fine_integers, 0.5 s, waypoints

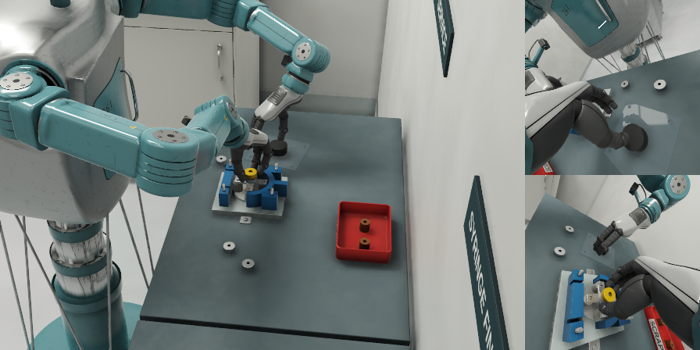R 418 1 73, 0 -1 -100, 61 80 -1, 28, tips 14 25 124, 24 68 125, 6 68 125. L 444 154 52, 0 0 -100, 71 71 0, 52, tips 15 -14 124, 23 -80 126, 6 -80 125. Base. Camera 600 -1296 1062, -9 79 -61, 99 12 0
41819,67,7312,-10041,-29755,175,2809,1447,2502,12422,2394,6792,12517,614,6830,12474,44419,15381,5244,-12011,-28998,-25,5155,1526,-1361,12434,2341,-8029,12555,634,-8004,12504,0,0,0

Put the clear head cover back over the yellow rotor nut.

42004,123,7432,-473,-31390,-18,3036,1499,2381,12474,2401,6820,12524,610,6853,12483,44430,15432,5267,-12013,-28998,-23,5134,1541,-1324,12437,2338,-7990,12508,637,-7991,12477,2,-1,0
